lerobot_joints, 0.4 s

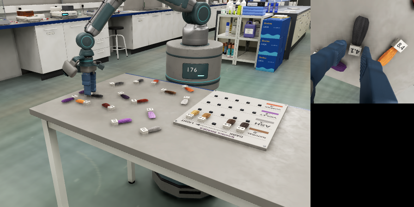R joints 55 62 76 6 38 42, 430 -547 25, 9 -2 -100, 97 -20 9, 35. Torso joints 264. Base. Camera 1616 -144 478, -92 -6 -39, -6 100 0
{"j1.pos": 55.2, "j2.pos": 61.7, "j3.pos": 76.3, "j4.pos": 6.1, "j5.pos": 38.0, "j6.pos": 41.8, "grip.pos": 38, "t1.pos": 263.7, "forward.pos": 0.0, "left.pos": 0.0, "turn_left.pos": 0.0}

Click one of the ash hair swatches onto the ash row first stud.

{"j1.pos": 55.2, "j2.pos": 62.8, "j3.pos": 76.0, "j4.pos": 6.2, "j5.pos": 37.0, "j6.pos": 41.6, "grip.pos": 38, "t1.pos": 263.8, "forward.pos": 0.0, "left.pos": 0.0, "turn_left.pos": 0.0}
